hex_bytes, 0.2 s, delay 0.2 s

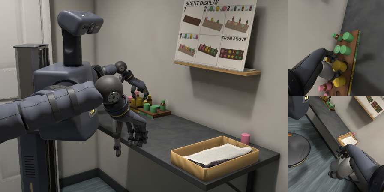R -49 369 876, 0 100 0, 48 0 88, 62, tips 15 9 125, 21 85 125, 4 85 126, -13 86 122, -27 88 109. L -22 466 1840, 3 95 31, -100 0 9, 31, tips 15 -26 124, 24 -72 125, 6 -72 125, -10 -43 56, -22 -42 51. Base. Camera 1342, 0 24 97, 100 -1 0

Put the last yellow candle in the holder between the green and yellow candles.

80080080080080080059F8008008008008008008008008008008008008008008008027F8819800800800D40800800800800800800800800800800800800800800800800800800
